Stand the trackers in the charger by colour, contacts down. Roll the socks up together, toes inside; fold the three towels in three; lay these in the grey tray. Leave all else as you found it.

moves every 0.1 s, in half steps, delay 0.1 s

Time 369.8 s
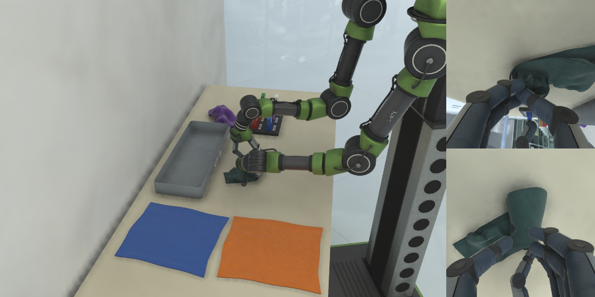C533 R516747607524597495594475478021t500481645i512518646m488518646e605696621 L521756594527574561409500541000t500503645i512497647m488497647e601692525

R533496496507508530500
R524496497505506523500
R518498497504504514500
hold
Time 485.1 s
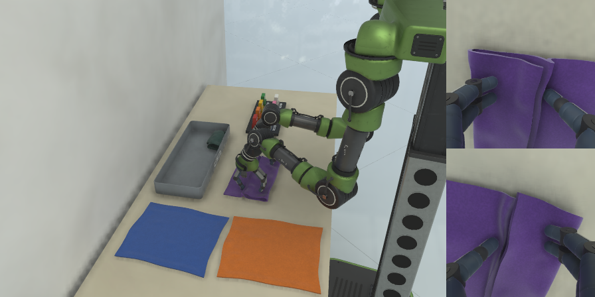C533 R531762617518598501598482504059t500463645i512539646m488538646e622711601 L517762576517598495406518529059t500538645i512462646m488462646e579711508

R477500507t500478500i500515500m500516500 L477500505t500524499i500484500
R477500507t500474499i500515500m500516500 L477502505t500522499m500490500
R477504507t500477499 L477506505t500516498
R481506507t500482498m500504500 L480506504
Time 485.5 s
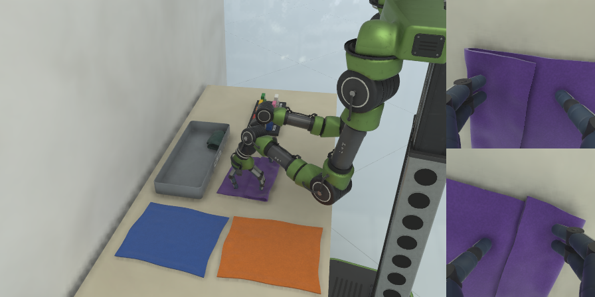C533 R527761619522598501597478506085t500449645i512551647m488551647e616710602 L514761577520598494407521529094t500557645i512447647m488447647e576710511

R486506504 L484506503t500506499
R493502502501500498500t500493499 L491500501501500498500t500502500
R497494501500500500500t500497500 L498492499500500500500t500500501
R500484500501500504500t500501500 L500484500503500505500t500498501
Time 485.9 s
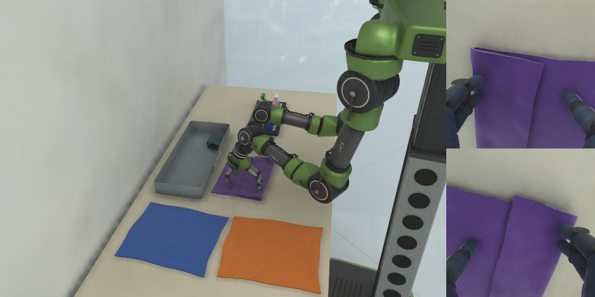C533 R524761620521598501598479506103t500434644i512555646m488555647e614710602 L511761578520598494407521529102t500565644i512445646m488445647e574710513

R500476500501500511500t500503501 L500476500503500511500t500496501
R500474500500500515500t500506501 L500474500506500514500t500495500
R499478502499500516500t500508501 L500478500505500516500t500494500
R499486502500500513500t500507501 Lt500495500
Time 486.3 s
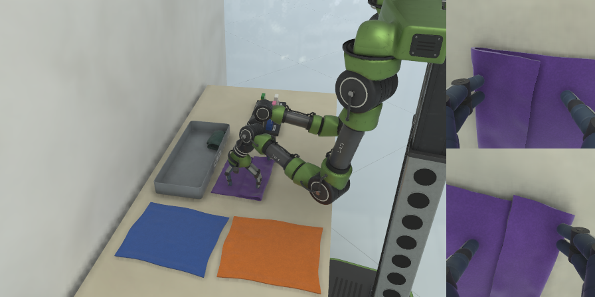C533 R524758620516599501598484506101t500436645i512555646m488555647e616711602 L510758578515599495406515529099t500561645i512445646m488445647e576710511

L498494499502500507500
L498498499
Rt500501500
hold
